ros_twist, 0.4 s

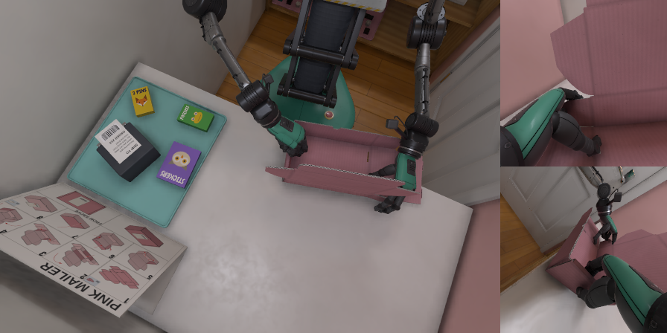R 531 -25 841, 30 8 -95, -5 100 6, 9, tips 16 39 123, 23 63 124, 6 63 124, -10 43 60, -21 40 55. L 591 242 826, 52 -40 -76, -85 -34 -40, 71, tips 23 -4 122, 24 -90 125, 6 -90 125, -10 -41 66, -21 -39 59. Base. Camera 852 -42 1696, -27 -8 -96, -27 96 -1

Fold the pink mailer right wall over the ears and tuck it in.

right_twist: {linear: {x: 0.000, y: -0.001, z: 0.006}, angular: {x: 0.42, y: 0.02, z: -0.01}}
right_gripper: {position: 0.000}
right_thumb: {thumb_x: -0.001, thumb_y: -0.003, thumb_z: 0.001}
right_index: {index_x: 0.001, index_y: -0.003, index_z: -0.001}
right_middle: {middle_x: 0.001, middle_y: -0.004, middle_z: -0.003}
right_ring: {ring_x: 0.000, ring_y: 0.003, ring_z: -0.003}
right_little: {little_x: -0.001, little_y: 0.004, little_z: -0.006}
left_twist: {linear: {x: 0.000, y: 0.000, z: 0.000}, angular: {x: 0.00, y: 0.00, z: 0.00}}
left_gripper: {position: 0.079}
left_thumb: {thumb_x: -0.007, thumb_y: -0.003, thumb_z: -0.002}
left_index: {index_x: 0.000, index_y: 0.000, index_z: 0.000}
left_middle: {middle_x: 0.000, middle_y: 0.000, middle_z: 0.000}
left_ring: {ring_x: 0.000, ring_y: 0.001, ring_z: 0.002}
left_little: {little_x: 0.000, little_y: 0.000, little_z: 0.000}
cmd_vel: {linear: {x: 0.000, y: 0.000}, angular: {z: 0.000}}
